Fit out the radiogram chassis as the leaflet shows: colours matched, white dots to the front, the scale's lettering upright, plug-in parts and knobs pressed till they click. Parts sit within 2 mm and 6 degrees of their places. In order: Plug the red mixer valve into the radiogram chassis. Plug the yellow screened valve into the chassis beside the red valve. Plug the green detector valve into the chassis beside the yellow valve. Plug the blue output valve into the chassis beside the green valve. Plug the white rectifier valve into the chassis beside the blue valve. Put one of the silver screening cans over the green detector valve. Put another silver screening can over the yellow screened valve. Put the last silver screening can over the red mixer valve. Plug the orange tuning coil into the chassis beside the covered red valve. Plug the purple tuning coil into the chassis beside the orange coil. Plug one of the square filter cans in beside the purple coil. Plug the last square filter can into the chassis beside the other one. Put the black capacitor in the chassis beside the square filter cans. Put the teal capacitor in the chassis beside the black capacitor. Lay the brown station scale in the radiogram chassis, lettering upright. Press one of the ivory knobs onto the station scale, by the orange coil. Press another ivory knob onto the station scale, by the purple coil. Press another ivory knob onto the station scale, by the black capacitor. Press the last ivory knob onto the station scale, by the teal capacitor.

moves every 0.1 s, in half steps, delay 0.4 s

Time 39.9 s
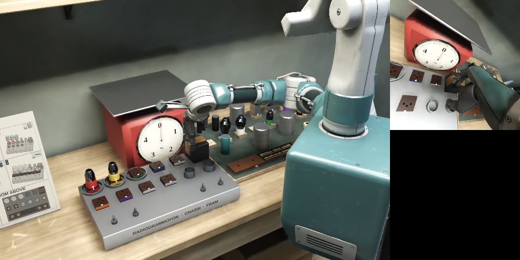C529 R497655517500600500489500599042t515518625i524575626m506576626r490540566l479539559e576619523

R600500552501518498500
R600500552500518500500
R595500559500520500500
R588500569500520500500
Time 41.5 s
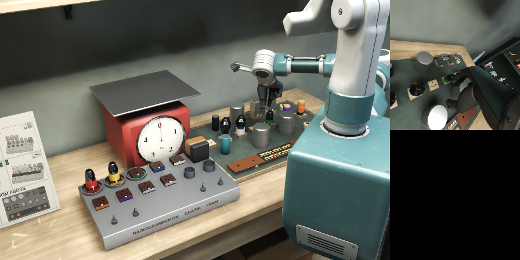C529 R561656580500600499541501591042t515518625i524575626m506576626r490540566l479539559e623601515

R501532498
hold
hold
hold
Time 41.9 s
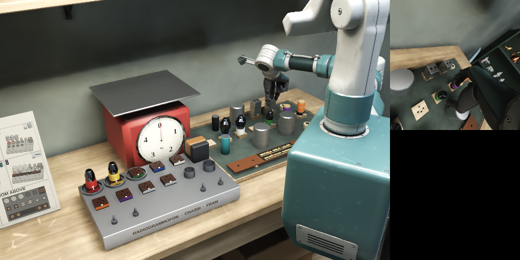C529 R569660597500600499551501586042t515518625i524575626m506576626r490540566l479539559e617605517

hold
hold
hold
hold
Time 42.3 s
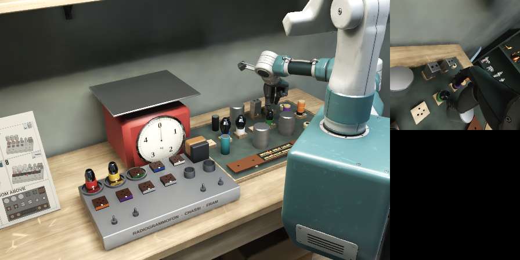C529 R569664598500600500551500586042t515518625i524575626m506576626r490540566l479539559e617606517

hold
R500520494
R499540489
R498552491
R500548494t500503500i500497500m500497500
R501538496t500506500i500494500m500494500
R503526497
R501512498t500505500i500494500m500494500
